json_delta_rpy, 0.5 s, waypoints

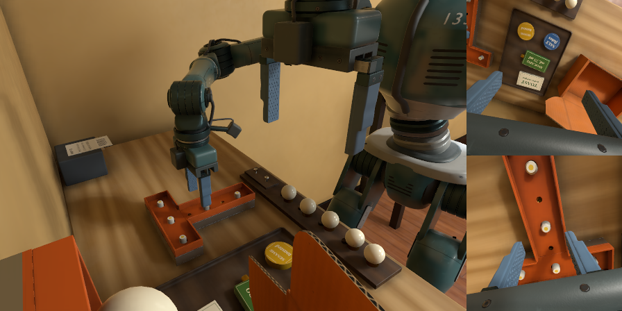R 507 -210 68, 0 0 -100, 15 99 0, 56. L 510 62 307, 0 0 -100, 0 100 0, 110. Base. Camera 784 272 452, -54 -70 -48, -78 63 -4

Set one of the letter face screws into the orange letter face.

{"right": {"position": {"x": -198.5, "y": -41.1, "z": -1.8}, "rotation": {"roll": -0.2, "pitch": 0.0, "yaw": 0.0}, "grip": 0.22}, "left": {"position": {"x": -0.4, "y": -0.3, "z": 0.3}}, "base": {"forward": -0.3, "left": -0.1, "turn_left": 0.0}}
